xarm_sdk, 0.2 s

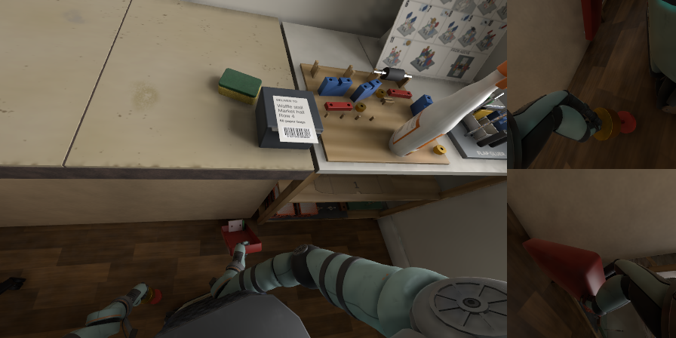R 331 -164 237, -2 -51 -86, 92 -35 18, 0, tips 13 30 103, 17 43 104, 3 42 102. L 307 240 150, -21 18 -96, -74 62 28, 0, tips 13 -36 102, 18 -40 104, 1 -45 106. Base. Head -22 36. Camera 317 -32 1057, 38 -30 -88, -33 -93 18
right.set_servo_cartesian([331.2, -164.3, 237.1, 167.9, 28.5, 63.0])
right.set_gripper_position(3)
right.move_thumb(12.9, 29.9, 102.8)
right.move_index(17.4, 43.1, 103.8)
right.move_middle(2.9, 42.4, 101.9)
left.set_servo_cartesian([306.7, 240.0, 150.2, 164.0, 0.0, -129.8])
left.set_gripper_position(0)
left.move_thumb(12.6, -36.3, 102.2)
left.move_index(18.2, -40.2, 104.5)
left.move_middle(0.6, -44.6, 105.9)
base.move(0.0, 0.0, 0.0)
head.move(-22.0, 35.9)

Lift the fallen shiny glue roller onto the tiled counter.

right.set_servo_cartesian([331.3, -164.2, 237.7, 167.5, 28.4, 62.9])
right.set_gripper_position(0)
right.move_thumb(18.1, 60.6, 85.9)
right.move_index(16.8, 33.7, 99.7)
right.move_middle(3.8, 33.5, 96.9)
left.set_servo_cartesian([306.3, 239.6, 151.4, 165.5, 1.5, -130.3])
left.move_thumb(15.7, -58.1, 91.0)
left.move_index(15.2, -23.4, 95.0)
left.move_middle(4.6, -32.6, 99.9)
base.move(0.0, -0.1, 0.0)
head.move(-21.8, 36.0)
